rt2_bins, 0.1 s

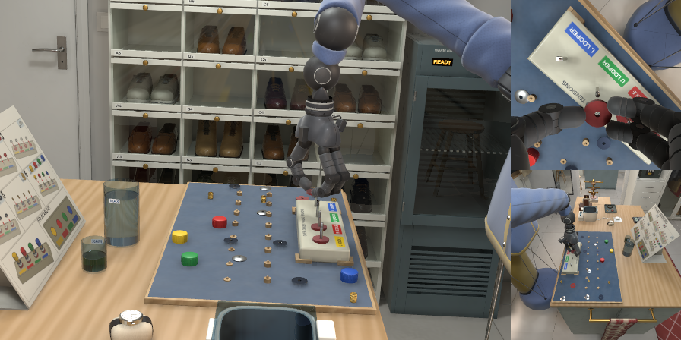R 537 -173 103, 0 -1 -100, -69 72 0, 23, tips 0 -23 158, 15 22 160, -15 23 160. Camera 563 1376 610, 6 -96 -29, -100 -8 4

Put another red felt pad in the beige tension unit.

0 127 127 127 128 128 128 242 128 128 128 128 128 128 128 128 128
